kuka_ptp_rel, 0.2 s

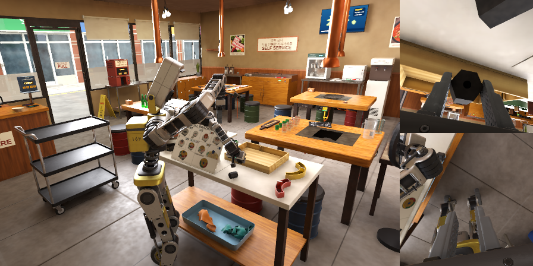R joints 128 34 -91 95 -56 107 -114, 380 -132 433, 1 0 -100, 0 -100 0, 24. L joints 84 -2 -112 68 57 -96 -50, 541 71 96, 41 58 -71, -82 57 0, 40. Torso joints 475. Base. Camera 222 -1374 798, 4 94 -33, 100 -5 -3

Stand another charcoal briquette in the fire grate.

L: PTP_REL {A1 3.18, A2 1.28, A3 2.26, A4 2.92, A5 1.44, A6 -2.85, A7 -1.04}
L: GRIP(29.8)
